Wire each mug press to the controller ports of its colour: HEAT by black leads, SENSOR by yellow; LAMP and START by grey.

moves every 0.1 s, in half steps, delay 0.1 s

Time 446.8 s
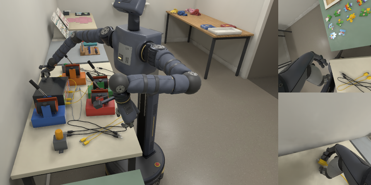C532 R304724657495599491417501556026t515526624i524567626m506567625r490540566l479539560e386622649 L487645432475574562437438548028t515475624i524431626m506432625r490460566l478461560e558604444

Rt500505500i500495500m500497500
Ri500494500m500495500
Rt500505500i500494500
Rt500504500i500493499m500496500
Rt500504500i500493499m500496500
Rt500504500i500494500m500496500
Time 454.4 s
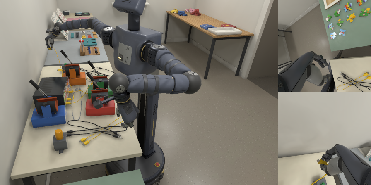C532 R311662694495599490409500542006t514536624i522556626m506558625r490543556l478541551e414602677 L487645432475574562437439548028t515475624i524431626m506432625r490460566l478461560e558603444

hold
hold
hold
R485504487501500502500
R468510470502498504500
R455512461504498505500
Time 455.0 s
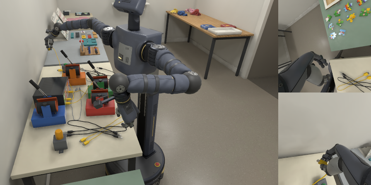C532 R309663693494599490409499541006t514536624i522556626m506558625r490543556l478541551e413602677 L487645433475574562437438548028t515475624i524431626m506432625r490460566l478461560e558603444

R450514456505498507500
R453514453503498507500t503523491
R460512448503498507500
R471508443503498507500
R483504435503498507500
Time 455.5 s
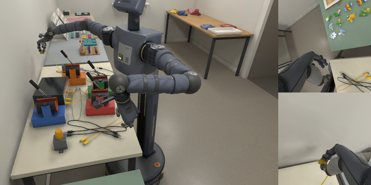C532 R297667680489599494408492540006t514535624i522556626m506558625r490543556l478541551e404603671 L487645432475574562437439548028t515475624i524431626m506432625r490460566l478461560e558603444

R497500434504498509500
R508498433503496507500e512502512
R514496433501496508500
R516494432501498508500
R520496435503498507500
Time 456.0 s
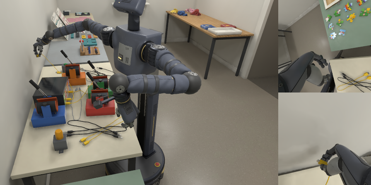C532 R297667662481598496408484537006t514535624i522556626m506558625r490543556l478541551e405603671 L487645432475574562437439548028t515475624i524431626m506432625r490460566l478461560e558604444

R519498433502498506500
R519498433502498506500
R522496434503498507500
R522496436503496507500
R522496436502496506500
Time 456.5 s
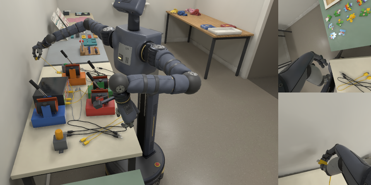C532 R303666644475597499409477535006t514535624i522556626m506558625r490543556l478541551e407603672 L487645432475574562437439548028t515475624i524431626m506432625r490460566l478461560e558604444

R519498444502498506500
R514498457
R508500477501498502500
hold
hold
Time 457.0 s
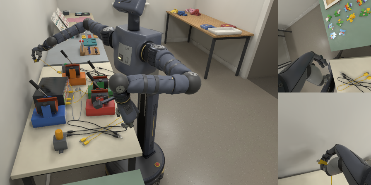C532 R306665633471596500409473532006t514535624i522556626m506558625r490543556l478541551e405603672 L487645432475574562437438548028t515475624i524431626m506432625r490460566l478461560e558604444

hold
hold
hold
R496488511t502523491
R492476523
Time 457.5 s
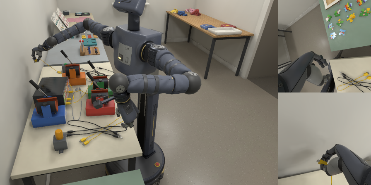C532 R306665633471596500409473532006t514535624i522556626m506558625r490543556l478541551e405603672 L487645432475574562437438548028t515475624i524431626m506432625r490460566l478461560e558604444

R490470528e514502511
R490470528e512504508
R489468529
R489468529500502500500
R490468526
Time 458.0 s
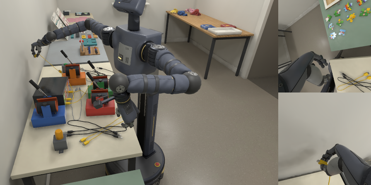C532 R303657641471596500409473532006t513535624i522556626m506558625r490543556l478541551e408603674 L487645432475574562437439548028t515475624i524431626m506432625r490460566l478461560e558604444

R492468527
R492466527
R491466526
R491466526
R492464523
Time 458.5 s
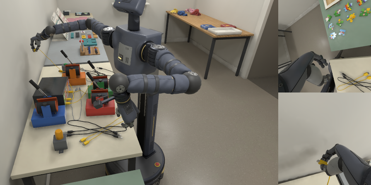C532 R301648648471596499410473533006t513535624i522556626m506558625r490543556l478541551e410602675 L487645432475574562437438548028t515475624i524431626m506432625r490460566l478461560e558604444

R494462522
R494464522
R495468519499500503500
R496472515
R498482510
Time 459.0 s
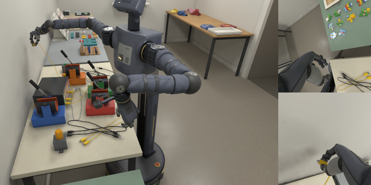C532 R299639654470596499410472533006t513535624i522556626m506558625r490543556l478541551e411601675 L487645432475574562437438548028t515475624i524431626m506432625r490460566l478461560e558604444

hold
hold
hold
hold
hold
